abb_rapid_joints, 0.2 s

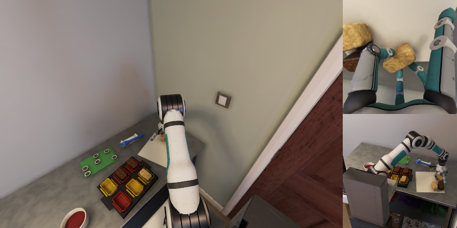R joints 37 53 81 0 46 1, 563 -374 51, 0 0 -100, 80 -60 0, 46, tips 0 -31 145, 106 -34 135, 18 25 146, -19 26 145, -109 -35 133. Torso joints 727. Base. Camera 3 123 866, 55 -56 -62, -71 -70 0
MoveAbsJ [36.7,52.9,80.9,0.0,45.9,0.5], vmax, fine, tool0;
g_MoveTo 46.0;
Set_thumb [0.0,-30.9,145.4];
Set_index [106.1,-34.3,135.3];
Set_middle [17.9,24.8,145.8];
Set_ring [-18.5,25.6,145.4];
Set_little [-108.6,-35.3,132.6];
Set_torso [727.0];
Set_base [0.0,0.0,0.0];

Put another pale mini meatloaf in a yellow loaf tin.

MoveAbsJ [36.7,52.4,81.1,0.0,46.2,0.5], vmax, fine, tool0;
g_MoveTo 29.3;
Set_thumb [0.0,-25.0,144.9];
Set_index [103.1,-33.3,137.3];
Set_middle [15.1,20.3,145.2];
Set_ring [-15.6,20.8,145.0];
Set_little [-102.6,-33.3,137.6];
Set_base [0.0,0.1,0.0];
